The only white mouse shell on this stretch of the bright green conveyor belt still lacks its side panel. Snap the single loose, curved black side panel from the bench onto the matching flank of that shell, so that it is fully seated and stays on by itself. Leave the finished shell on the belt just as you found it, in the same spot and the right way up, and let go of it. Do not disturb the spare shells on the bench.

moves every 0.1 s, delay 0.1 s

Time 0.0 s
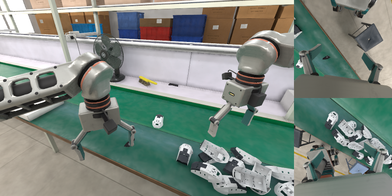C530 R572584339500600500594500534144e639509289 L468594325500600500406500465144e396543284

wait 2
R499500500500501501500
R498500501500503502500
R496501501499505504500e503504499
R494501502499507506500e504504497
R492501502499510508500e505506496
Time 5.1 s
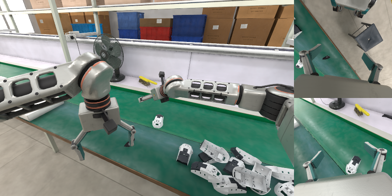C530 R507602426467561572590497544144e601555336 L468594325500600500406500465144e396544284

R516518488482522503500e486481505
R516515488484521502500e487482504
R516512488486520502500e489483503
R515510488488519501500e489485503
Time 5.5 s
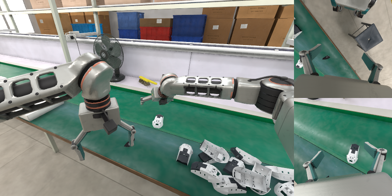C530 R513608422482574564598508518144e596549337 L468595325500600500406500465144e396544284

R514507490490517500500e490486502
R514505491491515500500e491488502
R512503492493513500500e493489501
R510502493494511499500e493491501
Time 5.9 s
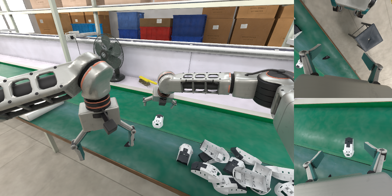C530 R518611418493582557599511496144e593544338 L468594325500600500406500465144e396544284

R508502494495509499500e494493501
R507501496497507499500e495494501
R505501497498505500500
R503500498499503500500
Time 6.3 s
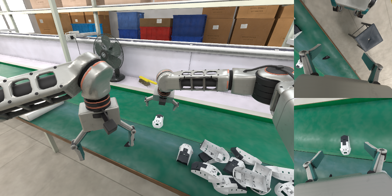C530 R521612416500585552598510484144e591541338 L468594325500600500406500465144e396544284

R501500499
hold
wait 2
R499502501500500499460
R499507502500501499460
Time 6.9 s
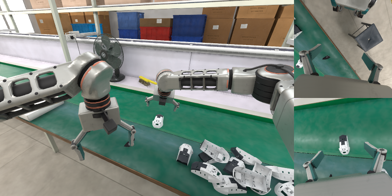C530 R521612416501586552598510481144e591541338 L468594325500600500406500465144e396544284

R497517504500502498460
R497527506500503497500
R495535508500504495460
R494539510500504494477
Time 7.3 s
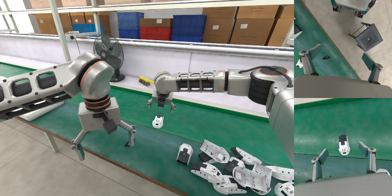C530 R521616417504586551598508479104e588543339 L468594325500600500406500465144e396544284

R495540510500504494500
R496538511501504495500
R499533511
R500527511e484513501
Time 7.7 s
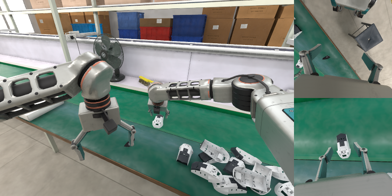C530 R519629420512585551597501475080e578550341 L468594325500600500406500465144e396544284

R502522511e488511501
R502518510500500500500e491510500
R502513507
R501508505
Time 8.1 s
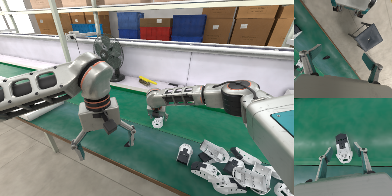C530 R519638424514585551596500473080e573555342 L468594325500600500406500465144e396544284

hold
R500501500
hold
R500501500500500500460
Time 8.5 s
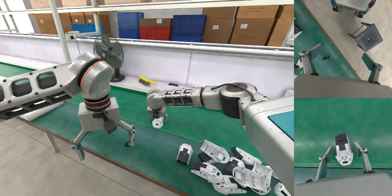C530 R520640425514585551596500473080e572556342 L468594325500600500406500465144e396544284

R500500500500500500460
R500500500500500500460
R500500500500500500460
R500501500500500500490
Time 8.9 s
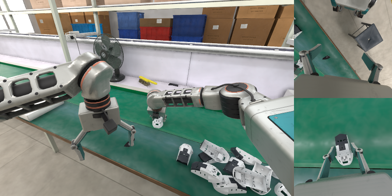C530 R520640425514585551596500474055e572556342 L468594325500600500406500465144e396544284

R500500500500500500490
R500500500500500500490
R500500500500500500490
R500500500500500500490
hold
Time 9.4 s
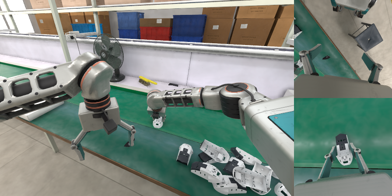C530 R520640425514585551596500473051e572556342 L468594325500600500406500465144e396544284

hold
hold
hold
R500497500 L499500501500497499460
R500493500 L498501502499493497460
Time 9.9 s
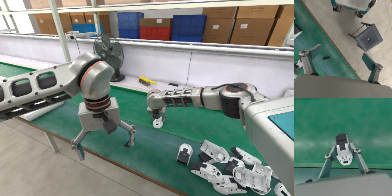C530 R520640425514585551596500473049e572556342 L468594325500600500406500465144e396544284

R500481500 L496502505498483491460
R500470500 L493503508497473486460
R500458501 L491504511494463482462
R500451500 L489505513491458480500
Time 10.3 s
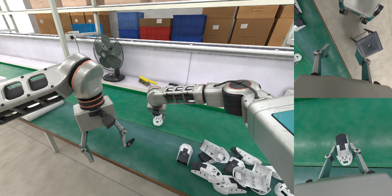C530 R520633425514585551596500474049e573554342 L466595327511599499416508446088e392549283

R499448500e504472499 L489506513488456479500
R499448498499499500500e505471498 L489506513485456479500
R495454491498495500500 L488505513482457480500e489548484
R490462481497488501500 L488505513479459480500e494546485
